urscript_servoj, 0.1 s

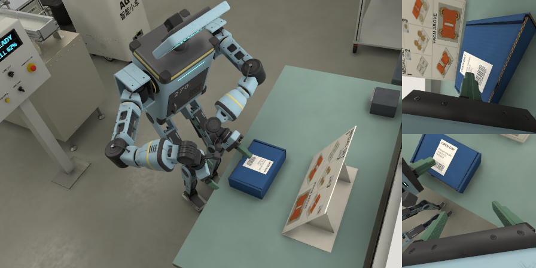R joints 103 54 -67 91 -85 86 -22, 560 -285 175, 12 34 -93, 85 -52 -8, 103. L joints 112 -8 -108 84 -142 94 24, 562 -76 103, 79 20 -57, -56 -14 -82, 0. Torso joints 425. Base. Camera 1338 -799 1423, -57 37 -73, 67 72 -16
servoj([1.7897, 0.9425, -1.1755, 1.5964, -1.4796, 1.4954, -0.3797]) # right
rq_move(16) # right
servoj([1.9563, -0.1419, -1.8767, 1.4729, -2.4866, 1.6328, 0.4211]) # left
rq_move(255) # left
set_torso([0.425])
set_base([0.000, 0.000, 0.0000])

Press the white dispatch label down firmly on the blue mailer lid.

servoj([1.7896, 0.9431, -1.1753, 1.5972, -1.4794, 1.4954, -0.3795]) # right
servoj([1.9475, -0.1245, -1.8884, 1.3520, -2.4993, 1.5166, 0.3492]) # left
